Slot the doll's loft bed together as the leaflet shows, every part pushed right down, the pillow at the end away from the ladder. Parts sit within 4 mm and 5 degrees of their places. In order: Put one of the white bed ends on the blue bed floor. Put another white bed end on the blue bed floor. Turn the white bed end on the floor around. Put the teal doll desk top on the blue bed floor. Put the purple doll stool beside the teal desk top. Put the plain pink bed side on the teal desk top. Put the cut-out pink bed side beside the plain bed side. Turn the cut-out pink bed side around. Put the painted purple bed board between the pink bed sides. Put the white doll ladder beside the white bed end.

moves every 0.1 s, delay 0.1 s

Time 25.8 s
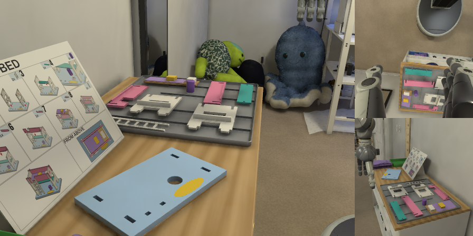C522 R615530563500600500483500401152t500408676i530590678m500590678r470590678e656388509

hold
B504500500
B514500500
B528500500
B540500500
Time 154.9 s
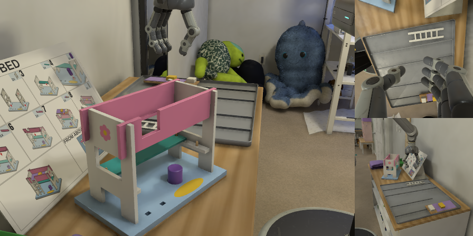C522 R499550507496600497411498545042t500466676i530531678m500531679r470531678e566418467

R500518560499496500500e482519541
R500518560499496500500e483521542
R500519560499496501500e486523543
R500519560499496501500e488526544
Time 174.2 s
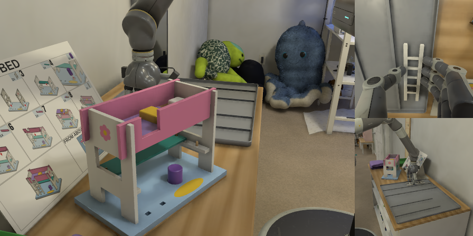C522 R479598484500600501472501404038t500468676i530530678m500530678r470530678e543454476

Rt500512500i500489500m500488500r500489500
Rt500505499i500498500m500497499r500498500
Rt500513495i500496498m500494497r500495498
R501501500t500522490i500491496m500489495r500491496
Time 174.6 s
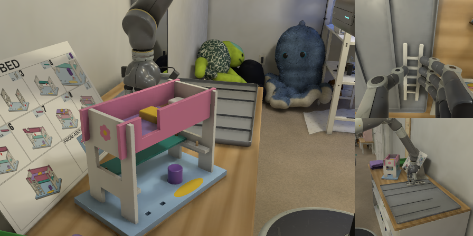C522 R479598484500600501472501404025t500474677i530523679m500523679r470523679e543454475

Rt500524489i500489496m500487495r500489495
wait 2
Rr500488496
Re500499511
Re500499520
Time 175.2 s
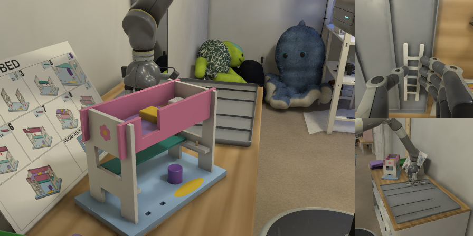C522 R479598484500600500472501404025t500475676i530523678m500523678r470524678e543454476

Re500500521
Re501500521
Re501501521
Re501502521
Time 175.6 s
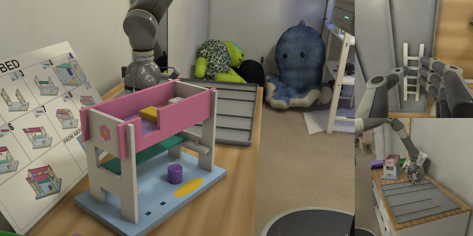C522 R479598484500600501472501404025t500475676i530523678m500523678r470524678e543454484

Re501503521
Re502503521
Re502505521
Re502506521
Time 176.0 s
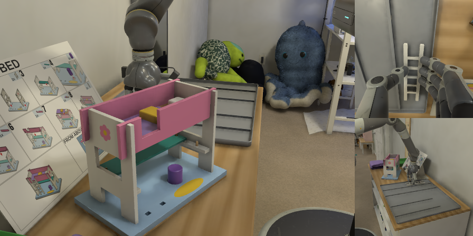C522 R479598484500600501472501404025t500475676i530523678m500523678r470524678e543455494

Re502506520
Re503507521
Re503509522
Re503510522
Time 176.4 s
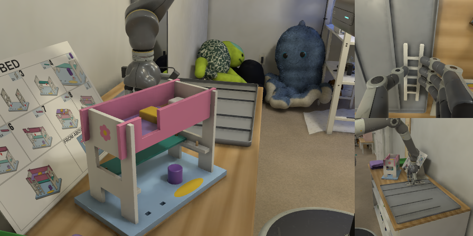C522 R479598484500600501472501404025t500475676i530523678m500523678r470524678e544457503

Re504511522
Re504513522
Re504514521
R500500500e504512518
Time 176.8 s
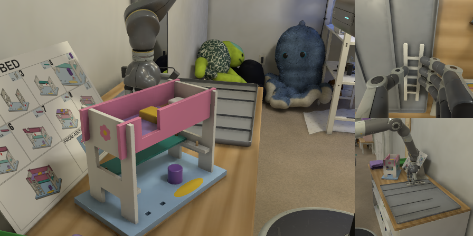C522 R479598484500600501472501404025t500475676i530523678m500523678r470524678e546462513

R500498500
R500496500
R500494499
R500491500
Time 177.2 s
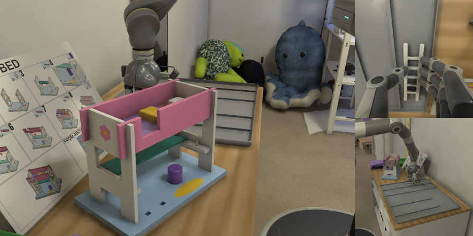C522 R479597484500600501472501404025t500475676i530523678m500523678r470524678e547465517

R500488500
R500485499501503500500
R500480498504508499500
R500472497507514499500
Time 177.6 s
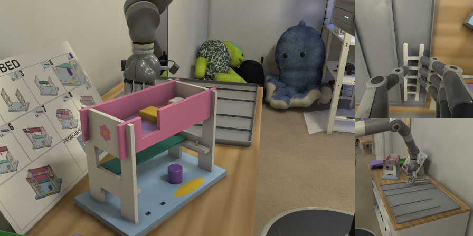C522 R479592484500600501470501405025t500475676i530523678m500523678r470524678e548461517

R501464494511521500500
R502458491515526501500e499469461
R502455487518530502500e500471454
R503454484519533505500e501474450
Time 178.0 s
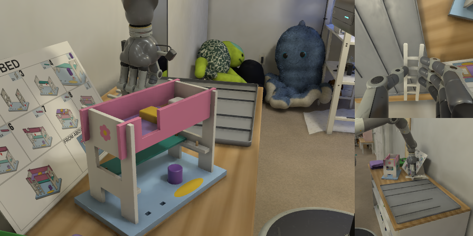C522 R480578482502599516443514419025t500475676i530524678m500523678r470524678e548448505

R504454480520533508500e503477448
R505455477520532510500
R506457473519530513500
R506460470519529516500
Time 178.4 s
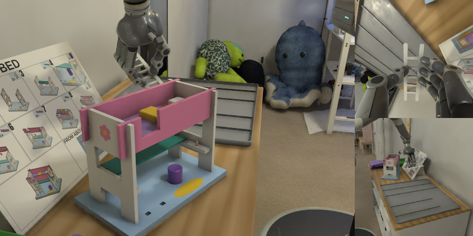C522 R482557475505591541410522462025t500475676i530524678m500523678r470524678e550438484

R508462466518528518500
R509466463518526520500
R509469461517525523500
R510473458516523525500e510505455
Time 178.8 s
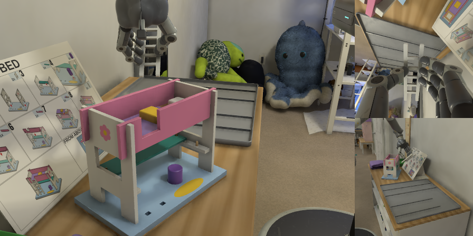C522 R485540461503579562400499506025t500475676i530524678m500523678r470524678e555434463

R511476456515521527500
R512480455513520528500
R512484453512517530500
R512488452511515532500
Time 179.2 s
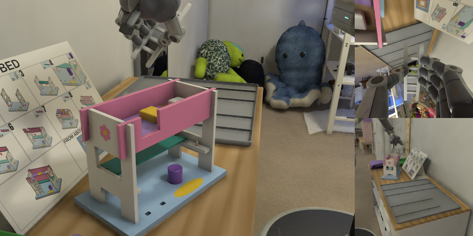C522 R490529443496565576417456533025t500475676i530524678m500523678r470524678e560436444

R513492451509514533500
R514495450508512534500
R514499450506510535500
R514503450504508536500e517528462
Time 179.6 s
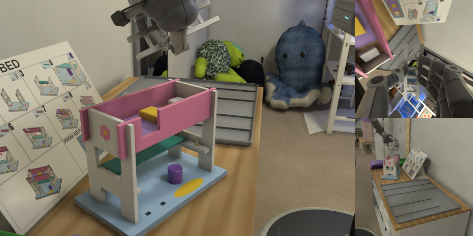C522 R496524422485550585457419540025t500475676i530524678m500523678r470524678e568443424

R513507452503505536500
R513512453501503537500
R513516453499501537500
R513520456497499537500
